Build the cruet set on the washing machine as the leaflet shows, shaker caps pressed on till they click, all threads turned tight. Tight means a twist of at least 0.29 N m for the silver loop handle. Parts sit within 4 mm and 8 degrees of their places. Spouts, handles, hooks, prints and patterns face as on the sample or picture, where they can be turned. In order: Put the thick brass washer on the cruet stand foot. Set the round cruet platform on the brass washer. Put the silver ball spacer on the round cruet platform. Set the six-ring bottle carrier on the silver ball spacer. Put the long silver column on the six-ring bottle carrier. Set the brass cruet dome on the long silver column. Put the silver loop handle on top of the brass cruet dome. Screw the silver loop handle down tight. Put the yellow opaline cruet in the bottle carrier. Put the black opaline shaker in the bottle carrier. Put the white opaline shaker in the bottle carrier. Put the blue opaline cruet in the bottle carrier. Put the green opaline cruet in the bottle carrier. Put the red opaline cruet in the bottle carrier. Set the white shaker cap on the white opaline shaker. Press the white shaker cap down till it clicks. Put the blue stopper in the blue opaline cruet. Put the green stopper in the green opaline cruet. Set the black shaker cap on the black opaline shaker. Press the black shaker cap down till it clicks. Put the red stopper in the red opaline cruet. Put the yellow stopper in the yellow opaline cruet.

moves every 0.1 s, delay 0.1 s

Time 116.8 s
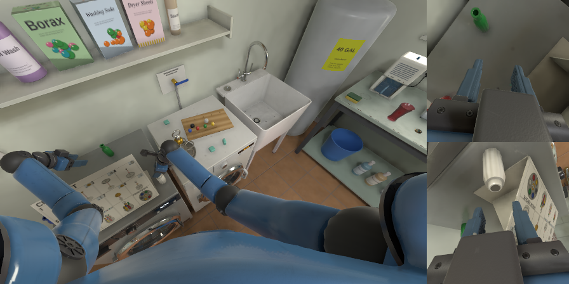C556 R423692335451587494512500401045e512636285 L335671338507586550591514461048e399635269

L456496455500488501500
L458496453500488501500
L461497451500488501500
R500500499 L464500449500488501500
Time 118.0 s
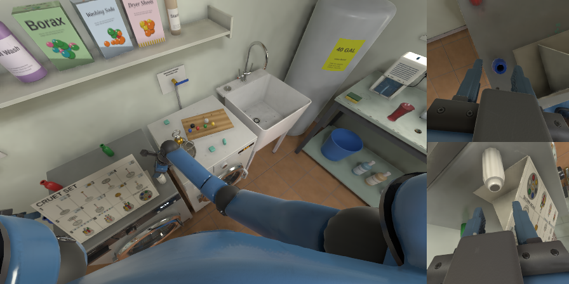C556 R423692335451587494512500401045e512636285 L305686280493591542599503511048e389634247

L504506497
L501502499
hold
hold
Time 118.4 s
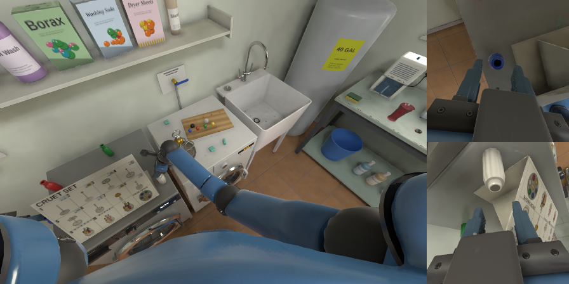C556 R423692335451587494512500401045e512636285 L307688279495591540599500512048e389635246

hold
hold
hold
R500500501 L500499501
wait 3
R500507499
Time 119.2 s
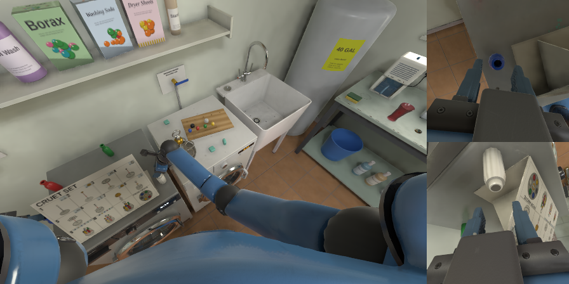C556 R423692335451587494512500401045e512636285 L307688279495591540599500512048e389634246

R499515499
R497520499
R497521499
R498517499
